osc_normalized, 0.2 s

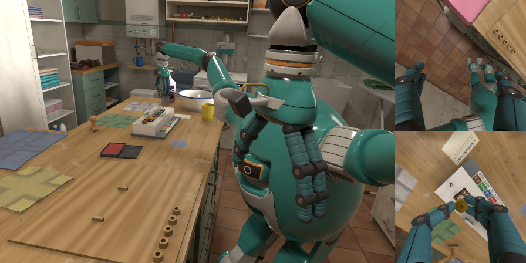R 140 -784 153, 0 1 -100, -24 97 1, 16, tips 0 -17 145, 12 16 146, -12 16 146. L 369 295 292, 0 0 -100, 0 -100 0, 126, tips 0 75 145, 12 -74 147, -12 -74 147. Base. Camera 617 531 485, -44 -82 -36, -89 45 5

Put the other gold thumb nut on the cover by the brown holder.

[-0.074, -0.120, -0.093, 0.001, 0.004, 0.011, 0.99, 0.000, 0.000, 0.000, 0.000, 0.000, 0.000, 0.000, 0.000, 0.000, 0.000, 0.000, 0.000, 0.000, 0.000, 0.000, -1.00, 0.000, 0.000, 0.000, 0.000, 0.000, 0.000, 0.000, 0.000, 0.000, 0.000, 0.000, 0.000]
